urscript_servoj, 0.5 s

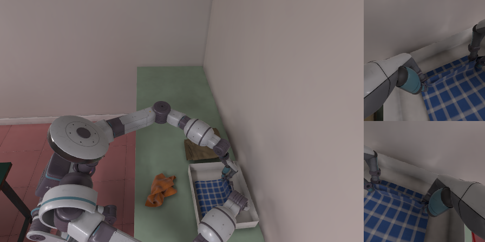R joints 106 32 -71 75 71 -71 48, 904 -97 51, -29 29 -91, 95 0 -30, 0, tips 16 48 153, 26 63 155, 6 66 156. L joints 121 32 -97 74 86 -60 50, 903 91 49, -31 -24 -92, -95 1 31, 0, tips 18 -48 154, 26 -64 155, 5 -64 155. Torso joints 348. Base. Camera 442 -721 1371, 13 72 -69, 99 -12 6
servoj([1.8527, 0.5606, -1.2424, 1.3139, 1.2374, -1.2468, 0.8428]) # right
rq_move(255) # right
set_thumb([0.016, 0.048, 0.153]) # right
set_index([0.026, 0.063, 0.155]) # right
set_middle([0.006, 0.066, 0.156]) # right
servoj([2.1154, 0.5571, -1.6897, 1.2951, 1.4976, -1.0510, 0.8748]) # left
rq_move(255) # left
set_thumb([0.018, -0.048, 0.154]) # left
set_index([0.026, -0.064, 0.155]) # left
set_middle([0.005, -0.064, 0.155]) # left
set_torso([0.348])
set_base([0.000, 0.000, 0.0000])

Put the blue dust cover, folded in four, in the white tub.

servoj([1.8486, 0.5565, -1.2424, 1.3055, 1.2355, -1.2431, 0.8392]) # right
set_thumb([0.024, 0.076, 0.142]) # right
set_index([0.029, 0.044, 0.147]) # right
set_middle([0.006, 0.054, 0.150]) # right
servoj([2.1096, 0.5514, -1.6891, 1.2840, 1.4949, -1.0486, 0.8707]) # left
set_thumb([0.024, -0.078, 0.143]) # left
set_index([0.029, -0.045, 0.147]) # left
set_middle([0.007, -0.055, 0.151]) # left
